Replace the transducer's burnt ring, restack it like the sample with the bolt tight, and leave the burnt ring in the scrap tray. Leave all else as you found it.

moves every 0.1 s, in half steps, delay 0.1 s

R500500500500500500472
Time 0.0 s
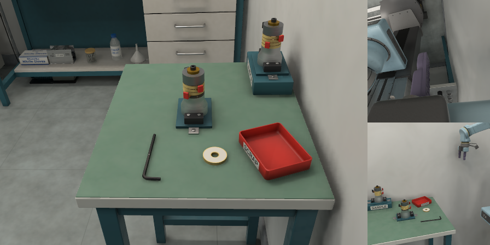C537 R534542304501600500600499496072e462474270

R491512518500484500500
R474532544500460500500
R461550567500438500500
R455558577500428500500
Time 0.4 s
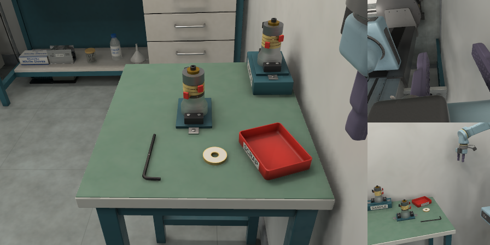C537 R531546310501600500599499516044e463474271

R454560580500424500500
R453562582500424500500
R451562583500424500500
R451562583502424499500
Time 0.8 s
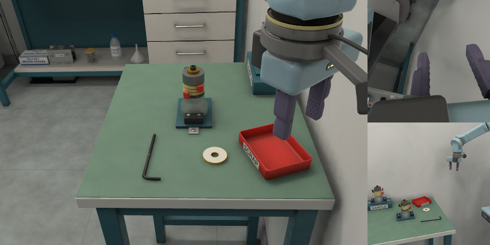C537 R520560328501600500574500568044e466475276

R453562582503422501500
R453562582501422502500
R453562582500424500500
R452560580500424500500
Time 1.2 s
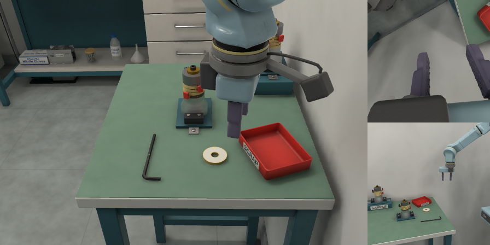C537 R509573346500600500523500597044e474478286

R452560580500424500500
R453562584503422501500
R451562585503422501500e547544569
R452562580500424500500
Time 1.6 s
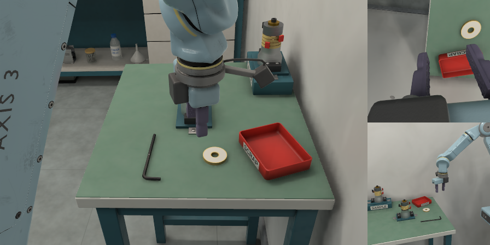C537 R499587363500600500465500594044e482484300

R453564582500424500500
R451562583501424502500
R453562582501422502500
R453562582500422500500
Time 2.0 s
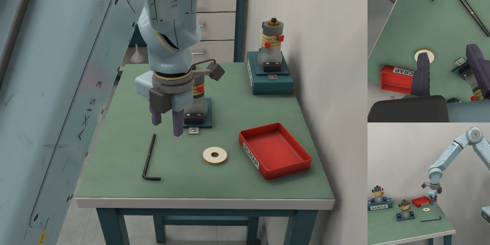C537 R488600381500600499419500559044e490496317

R455558577502428499500
R461552567503436501500
R473536546501456502500
R488516521500482500500
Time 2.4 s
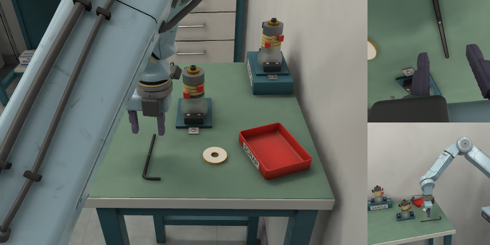C537 R478612397500600500401500512044e492511333

hold
hold
hold
hold
R494518502500502500473
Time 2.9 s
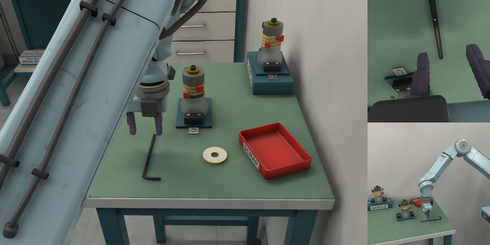C537 R478613398500600500400500508044e492513335

R487536506
R488544508
R493538504
R498526501
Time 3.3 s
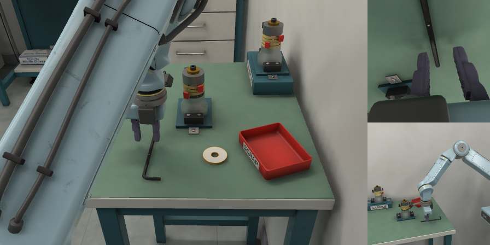C537 R476619399500600500400500509022e491517339

R499514498
R498506501
R496502501
hold
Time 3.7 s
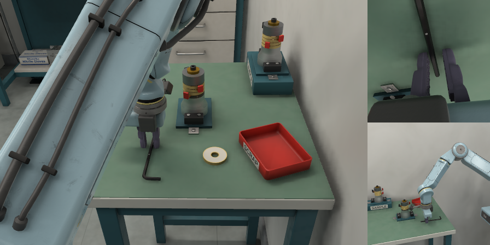C537 R475623399500600500400500509017e491519340

R496504501500500500483
hold
hold
hold
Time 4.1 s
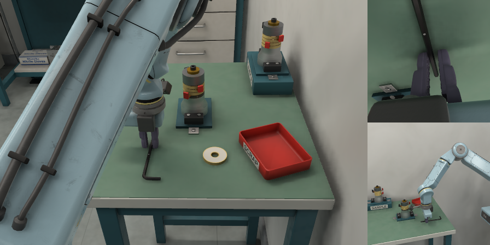C537 R475623400500600500400500509006e491519340

hold
hold
hold
hold
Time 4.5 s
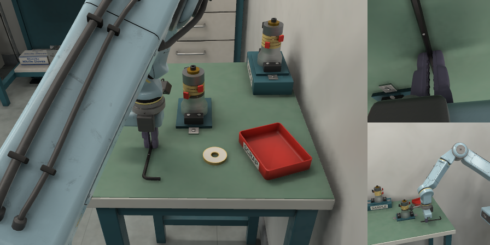C537 R475623400500600500400500509005e491519340

R502476499
R503448501500502500500
R501430504500512500500
R504430507500526500500
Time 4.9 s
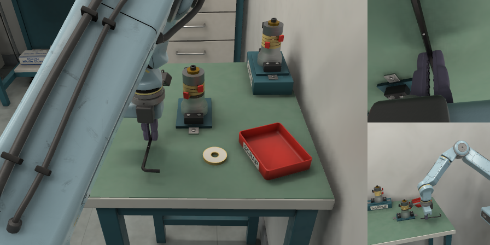C537 R475615400500600500401500511005e490516338

R505446509500544500500
R504466507500560500500
R502476508499568498500
R502474508499570498500
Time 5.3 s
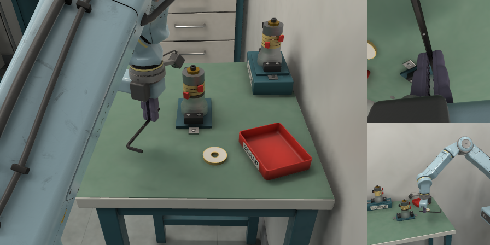C537 R476605401500600500411500546005e487510335

R505472509500570500500
R507472508500570500500
R505472509499570498500
R503470510499568498500
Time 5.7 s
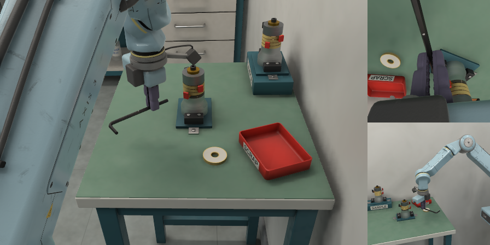C537 R477599403500600500447500585005e482507334

R505472509500568500500e487492498
R506472511502568499500
R507472510503566495500
R506472511505564488500
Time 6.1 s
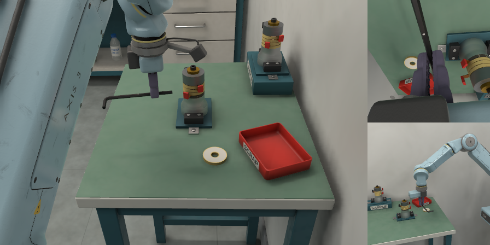C537 R478593405500600501496499600005e478504333

R509474510510554472500
R513476508515546453500
R513474506516542445500
R513474508516540445500
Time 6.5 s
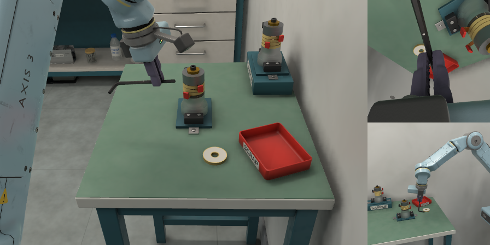C537 R480587407525597505534486593005e466500333

R515472508516540445500
R514472506516540445500
R512470505516540445500
R510470505515542443500
